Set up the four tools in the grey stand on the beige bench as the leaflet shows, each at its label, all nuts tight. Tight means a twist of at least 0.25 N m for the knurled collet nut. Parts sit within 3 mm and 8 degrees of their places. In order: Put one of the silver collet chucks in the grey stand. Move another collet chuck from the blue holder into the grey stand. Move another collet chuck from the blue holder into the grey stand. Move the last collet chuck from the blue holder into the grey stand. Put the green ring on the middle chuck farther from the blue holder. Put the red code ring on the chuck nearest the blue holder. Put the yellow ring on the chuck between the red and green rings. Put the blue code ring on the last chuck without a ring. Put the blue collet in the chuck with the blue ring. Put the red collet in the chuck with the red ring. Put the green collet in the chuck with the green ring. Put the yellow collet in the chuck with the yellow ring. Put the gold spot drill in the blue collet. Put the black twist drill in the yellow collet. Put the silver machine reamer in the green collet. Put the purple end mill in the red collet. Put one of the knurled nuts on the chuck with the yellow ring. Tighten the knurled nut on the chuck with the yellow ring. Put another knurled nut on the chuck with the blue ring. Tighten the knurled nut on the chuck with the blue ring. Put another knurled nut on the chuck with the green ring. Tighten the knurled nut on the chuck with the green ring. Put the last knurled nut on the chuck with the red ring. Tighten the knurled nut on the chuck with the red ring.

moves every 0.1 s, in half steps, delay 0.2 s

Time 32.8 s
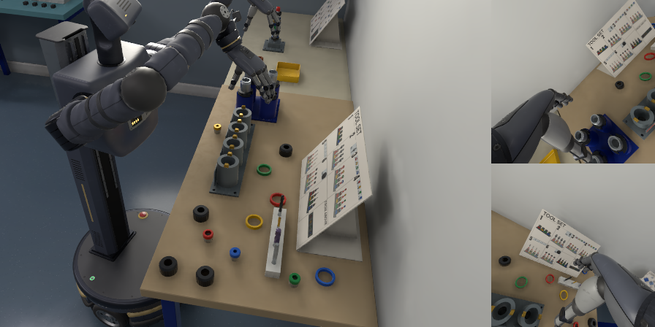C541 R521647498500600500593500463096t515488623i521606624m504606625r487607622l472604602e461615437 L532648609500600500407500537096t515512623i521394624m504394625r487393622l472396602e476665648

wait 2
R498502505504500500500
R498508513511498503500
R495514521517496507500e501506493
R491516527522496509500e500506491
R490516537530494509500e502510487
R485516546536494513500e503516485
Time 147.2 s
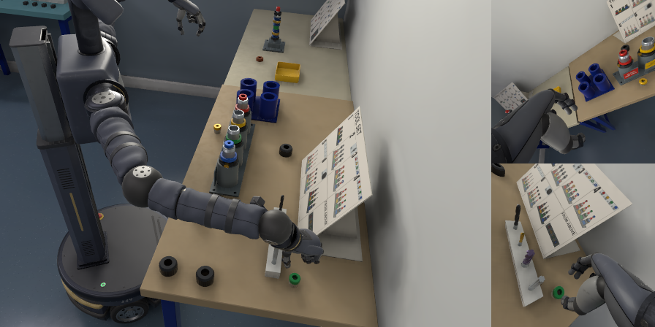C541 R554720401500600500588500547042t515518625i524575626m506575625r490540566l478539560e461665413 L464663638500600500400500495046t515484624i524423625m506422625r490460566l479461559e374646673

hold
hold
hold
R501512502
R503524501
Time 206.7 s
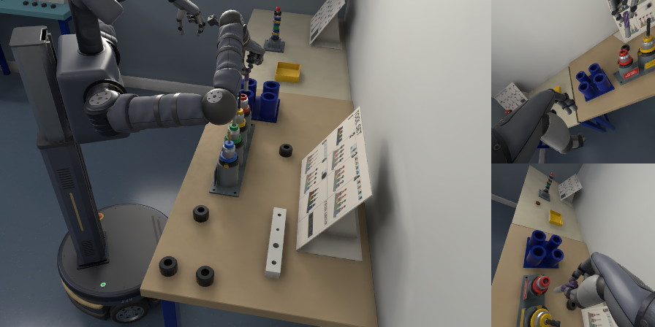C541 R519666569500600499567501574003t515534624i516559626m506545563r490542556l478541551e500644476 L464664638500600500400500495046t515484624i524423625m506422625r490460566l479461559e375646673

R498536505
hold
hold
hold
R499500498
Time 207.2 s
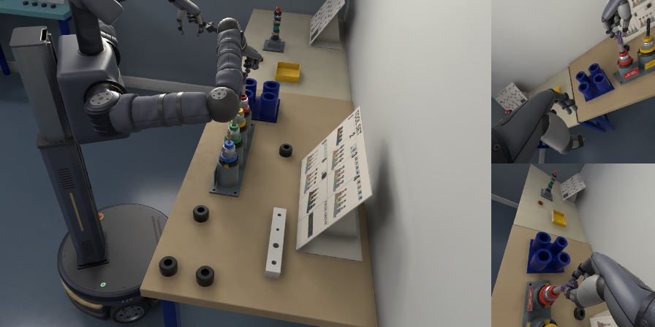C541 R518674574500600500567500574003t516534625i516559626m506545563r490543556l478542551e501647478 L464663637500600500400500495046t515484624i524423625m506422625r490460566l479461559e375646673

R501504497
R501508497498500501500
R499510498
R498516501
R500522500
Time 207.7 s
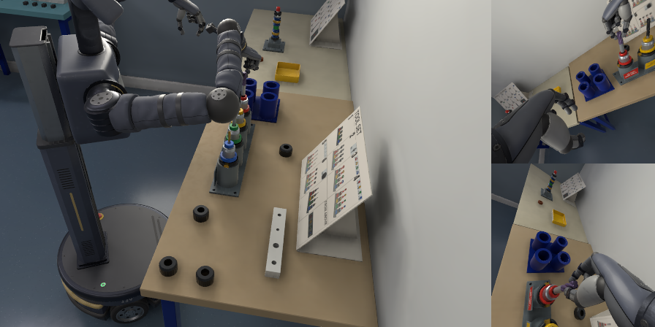C541 R518676574500600499567501574003t516534625i516559626m506545563r490543556l478542551e502648477 L464663638500600500400500495046t515484624i524423625m506422625r490460566l479461559e374646673

R500528500
R500530500
R500524500
R499516498
R499508498
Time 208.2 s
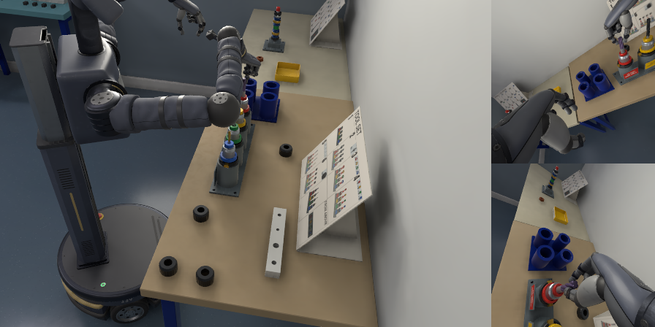C541 R518683574500600499567501574003t516534625i516559626m506545563r490543556l478542551e502652477 L464663638500600500400500495046t515484624i524423625m506422625r490460566l479461559e374646673

hold
hold
hold
Rt501506499i501495499
R500496500t499500500i500499500
Rt500499500i500501500
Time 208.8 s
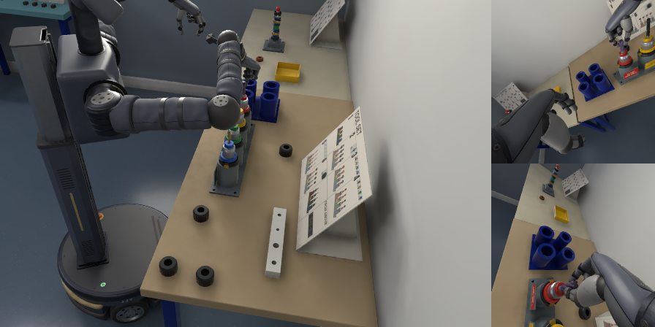C541 R518684574500600499567501574004t516533625i516560626m506545563r490543556l478542551e502653476 L464663638500600500400500495046t515484624i524423625m506422625r490460566l479461559e375646673

R500492500t500497500i500502500
R500476500t500496500i499504500e497482499
R500460500t500494500i499506500m500500502r500499502l500499501
R499454498502500499500t500496499m500498506r500498506l501498504
R497458499m500499504r500498506l500499503
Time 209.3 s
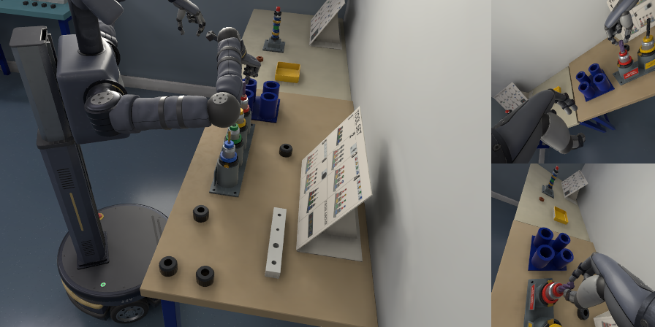C541 R518679574500600499567501574011t515529625i515564626m506545563r490542556l478542551e502649477 L464663638500600500400500495046t515484624i524423625m506422625r490460566l479461559e374646673

R500474500m500499507r500497504l501498505
Rr500500504l500500503
Rm500500505l500500503
Rr500501503l500500502
Rm500500502r500500502
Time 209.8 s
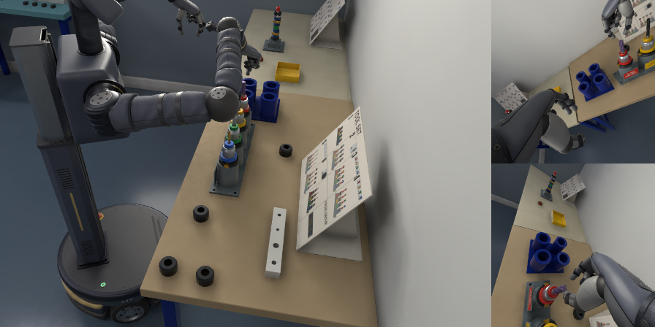C541 R518673574500600500567500574013t516527624i515567626m507543572r490540564l478540557e501647477 L464663638500600500400500495046t515484624i524423625m506422625r490460566l479461559e374646673

hold
Rl501500501
R499500498
hold
Rl500499501
hold
R500500500
Rt499499501i500502500m499500501
Rt499491502i500511501m499501510
Rt499478502i504525501m498514535
Rt500469500i507532499m498537547
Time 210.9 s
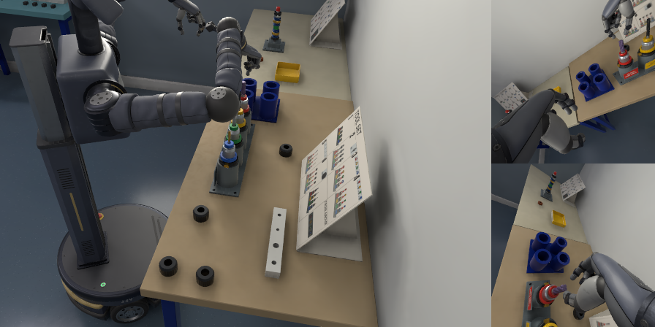C541 R518673573500600500567500574015t515526624i515568626m506543574r490540566l478539560e501647477 L464663638500600500400500495046t515484624i524423625m506422625r490460566l479461559e374646673

Rt501470497i505525498m499558538
Ri506515497m502544516
Rm502528502
Ri502502499m502511499
hold
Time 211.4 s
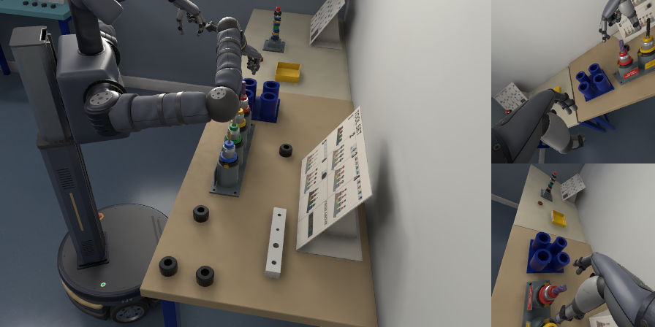C541 R518673573500600500567500574096t515489623i523604625m505598626r490540566l478539560e501647477 L464663638500600500400500495046t515484624i524423625m506422625r490460566l479461559e374646673

R512512492500498500500t500508501i500491501m500489500
R531536477500492500500t500512501i500484501
R551556464500488500500t500515501m500488500
R563568456500488500500t500513500i500488500m500488500
R564572453500486500500t499506500i500495500m500495500e496546453
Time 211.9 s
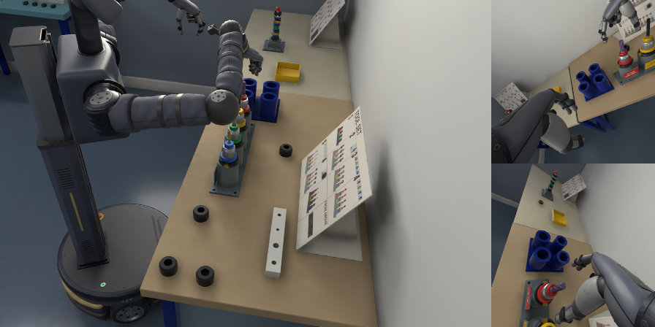C541 R522679570500600500564500577081t516497624i524593625m506595625r490540566l478539560e502653472 L464663638500600500400500495046t515484624i524423625m506422625r490460566l479461559e374646673

R564572453500486500500t499506500i500496500m500495500e494544458
R565570455500486500500t500504500m500499500l501500499e493544465
R565572455500486500500t501508500i500497500m500497500r500500498l501501498e494542476
R565572455500486500500t500501500i500499500m500499500r500500501l501500500e492536477
R565572455500486500500m500499500r500500501l500500501
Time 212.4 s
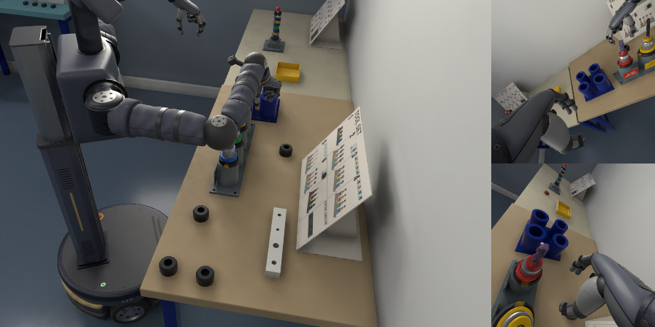C541 R540698558500600500553500585061t515509624i524585625m506586625r490540566l479539560e500665463 L464663638500600500400500495046t515484624i524423625m506422625r490460566l479461559e374646673

R563570456502486499500r500500501l500500501
R562570454502484499500
R552568462500486500500
R535562475499490498500
R517546489
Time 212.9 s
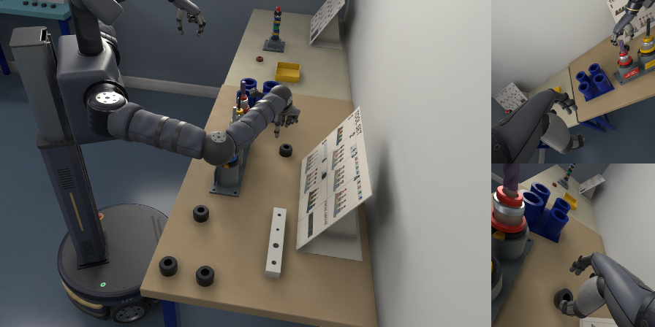C541 R557718546499600500541500591060t515510624i524584625m506585625r490540566l479539560e499675462 L464663638500600500400500495046t515484624i524423625m506422625r490460566l479461559e375646673

R505520497
R500502500500500500500
hold
hold
R500512500
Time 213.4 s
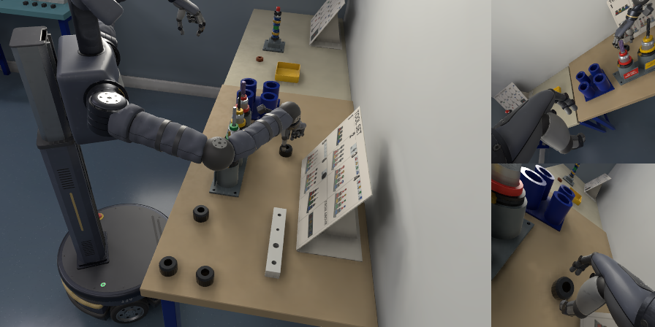C541 R561726543500600500538500593060t515509624i524584625m506585625r490540566l479539560e499678463 L464663638500600500400500495046t515484624i524423625m506422625r490460566l479461559e375646673

R500524500
R499530498
R501526497
R500516500
hold
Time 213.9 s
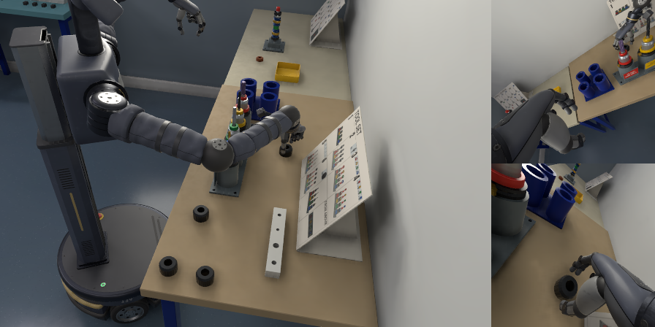C541 R561731543500600500538500593060t515509624i524584625m506585625r490540566l479539560e499681463 L464663638500600500400500495046t515484624i524423625m506422625r490460566l479461559e375646673

hold
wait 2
Rt500504500i500496500m500496500
Rt500505500i500495500m500495500
Rt500505500i500495500m500495500
Rt500504500i500495500m500495500
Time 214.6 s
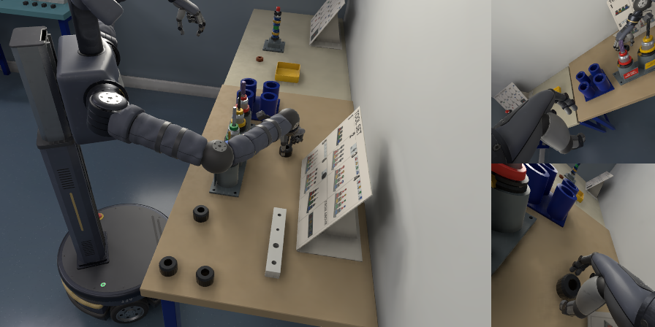C541 R561732543500600500538500593056t515511624i524582625m506583625r490540566l479539560e499681464 L464663638500600500400500495046t515484624i524423625m506422625r490460566l479461559e375646673

Rt500504500i500495500m500495500
Rt500504500i500495500m500495500
Rt500499500i500501500m500498500
Rt501508499i500497499m500497499r500500499l500500499
Rt501517497i499492499m500493498r500500497l500500497
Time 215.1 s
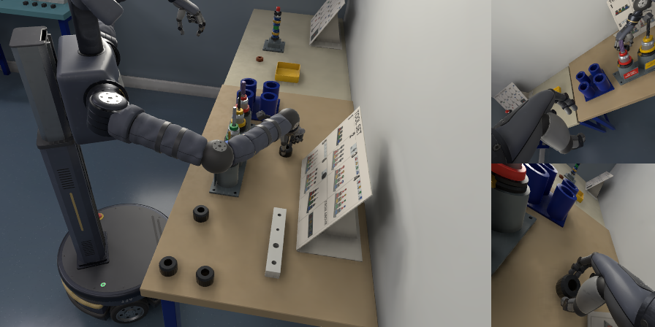C541 R561732543500600500538500593044t515516624i524576625m506576625r490540566l479539559e499681464 L464663638500600500400500495046t515484624i524423625m506422625r490460566l479461559e375646673

Rt502524495i499488498m500489497l501500497
Rr500500497
R500496500t502523495i499488498m500488497r500500497l501501498
R500488500500498500500l501500498
R498468501500492500500t501523495r500500497l500500498e503480501
R496448500500486500500r500500497l500500498
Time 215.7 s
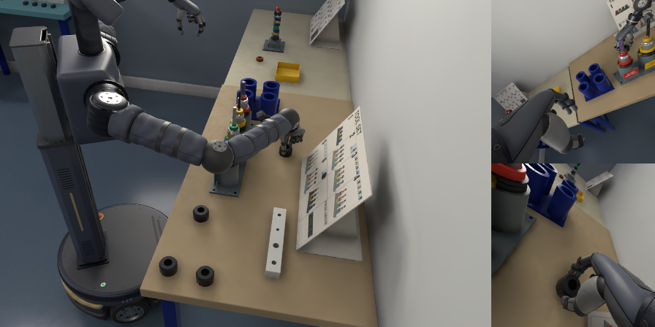C541 R561731543500600500537500593042t515518624i524575625m506575625r490540561l479540555e499681463 L464663638500600500400500495046t515484624i524423625m506422625r490460566l479461559e375646673

R487430500500484500500
R479424502500484500500t502524495r500501497l500501498
R475432504500478500500
R472442503500472500500
R462438504500468500500r500501499l500501499
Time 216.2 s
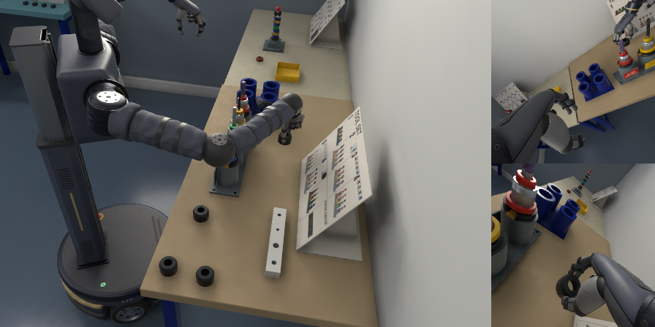C541 R557714544500600500522500598042t515518624i524574625m506575625r490541557l479540552e500674463 L464663638500600500400500495046t515484624i524423625m506422625r490460566l479461559e374646673

R451428505500466500500e501472497
R443422507500466500500e501468497
R440420506501466502500r499501499l500501499e504466503
R440422506499466503500e504468507
R441420508498466501500e506470515
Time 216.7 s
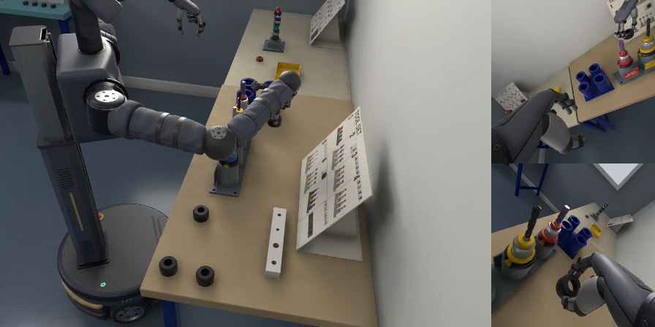C541 R542693545500600500487500599042t515518624i524575625m506575625r490542556l478542551e500667463 L464664638500600500400500495046t515484624i524423625m506422625r490460566l479461559e374646673

R441420508500464500500e505466518
R441420508501466502500e503464519
R439420509499466503500e503462523
R441422508498466501500
R449434506500466500500
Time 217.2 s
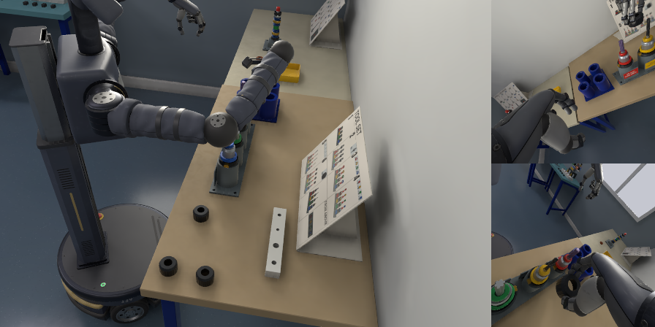C541 R527674547500600500459500591042t515518624i524575625m506575625r490542556l478542551e501657467 L464663638500600500400500495046t515484624i524423625m506422625r490460566l479461559e374646673

R457454504500466500500
R462482504501466502500
R466510504499468503500
R479536504498474501500
R492548502500482500500
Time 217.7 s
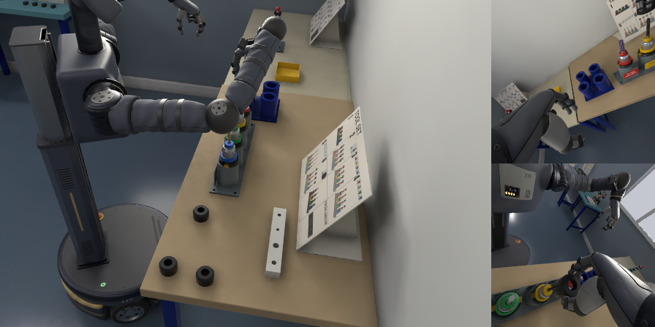C541 R515665549500600500432500573042t515518624i524575625m506575625r490542556l478542551e502654473 L464663638500600500400500495046t515484624i524423625m506422625r490460566l479461559e374646673

R497534499500490500500
hold
hold
hold
hold
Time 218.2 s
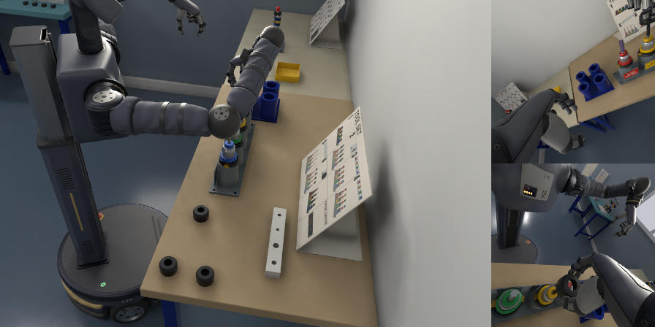C541 R514672549500600500426500567042t515518624i524575625m506575625r490542556l478542551e502658473 L464663638500600500400500495046t515484624i524423625m506422625r490460566l479461559e374646673

hold
R501504497
R501512497
R501522497
R500532500e498510488
R500538500
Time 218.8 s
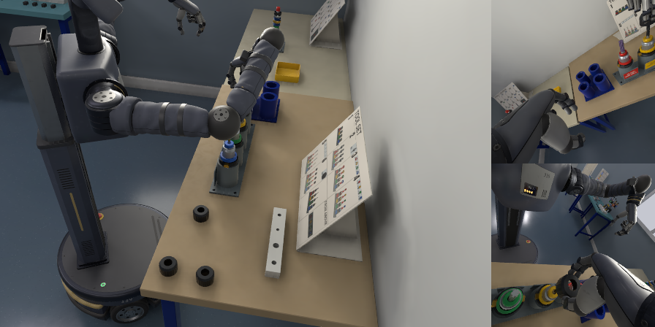C541 R514675549500600500426500567042t515518624i524575625m506575625r490542556l478542551e502660473 L464663638500600500400500495046t515484624i524423625m506422625r490460566l479461559e374646673

R500542500
R500546500
R499548498
R499548498t503524495i498488498r500501500
R498546501
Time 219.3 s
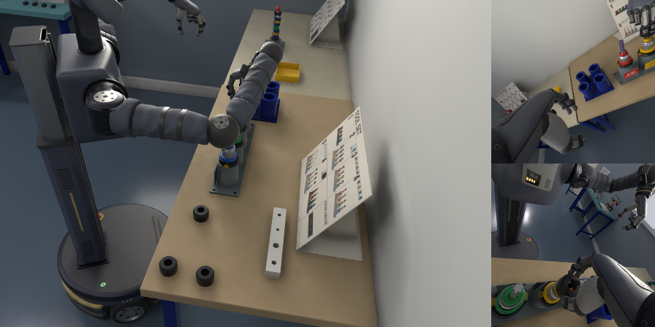C541 R514688549500600500426500567042t515518624i524575625m506575625r490542556l478542551e502666470 L464663638500600500400500495046t515484624i524423625m506422625r490460566l479461559e374646673

R498534501
R500520500
R500508500
hold
hold
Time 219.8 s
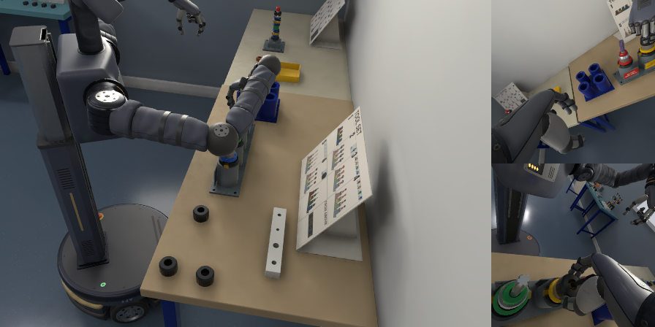C541 R514694549500600500426500567042t516518624i524575626m506575625r490543556l478542551e502670469 L464663638500600500400500495046t515484624i524423625m506422625r490460566l479461559e374646673

hold
R499502498500516500500
R499502498500536500500
R501504497500564500500e486498447
R501504497500588500500
R501504497500600500500e475482425
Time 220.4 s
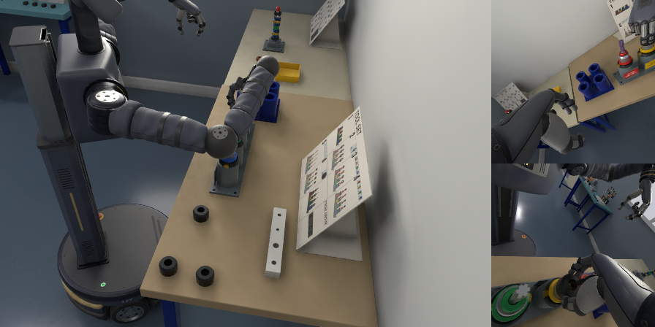C541 R514694549500600500440500580042t516518624i524575626m506575625r490543556l478542551e500670462 L464663638500600500400500495046t515484624i524423625m506422625r490460566l479461559e374646673

R501504497500602500500
R501504497500602500500
R501504497501600502500
R499504498500598500500
R499504498500598500500
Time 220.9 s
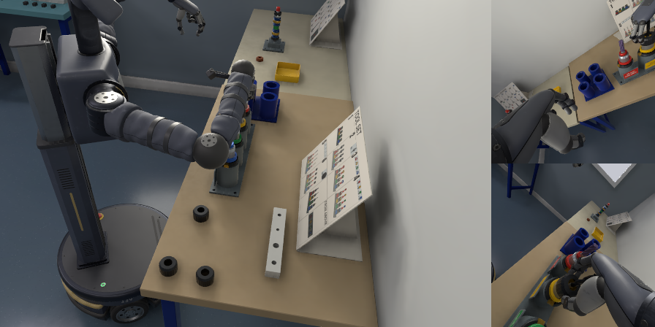C541 R514694549500600500528500596042t515518624i524575626m506576625r490543556l478542551e495664449 L464663638500600500400500495046t515484624i524423625m506422625r490460566l479461559e374646673

R499504498500600500500
R501504497498602501500
R501504497498604501500t501522495
R499504498497604499500e522456590
R499504498497604499500e510420594
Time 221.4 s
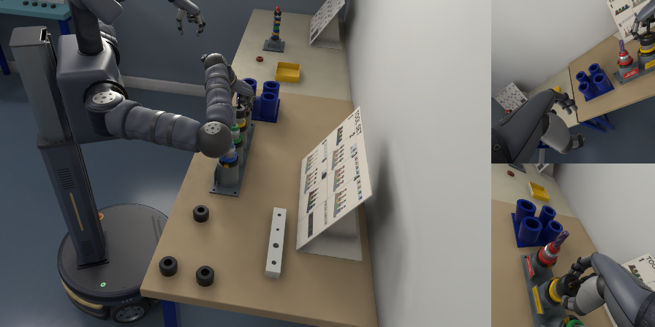C541 R514695549499600501594500535042t516518624i524575626m506576625r490543556l478542551e500659462 L464663638500600500400500495046t515484624i524423625m506422625r490460566l479461559e375646673

R499504498498604501500e497400590
R499504498498604501500e484398591
R499504498496602502500e474404593
R498504496496602502500e466414590
R498504496498604501500e461428586
